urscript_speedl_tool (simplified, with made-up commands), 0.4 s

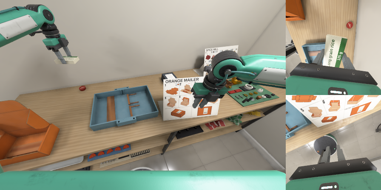R 263 361 279, 0 100 0, 100 0 0, 22. L -466 266 563, -1 100 -1, 2 1 100, 57. Base. Head 0 46. Camera 1495, 0 72 69, 100 0 0

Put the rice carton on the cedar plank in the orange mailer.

right: speedl(in_tool([-0.002, -0.005, -0.002, -0.01, 0.00, 0.00]), a=5)
right: rq_move(204)
left: speedl(in_tool([0.005, -0.002, 0.001, 0.00, 0.00, 0.00]), a=5)
left: rq_move(162)
set_base([-0.148, 0.076, 0.519])
set_head([0.00, 0.00])
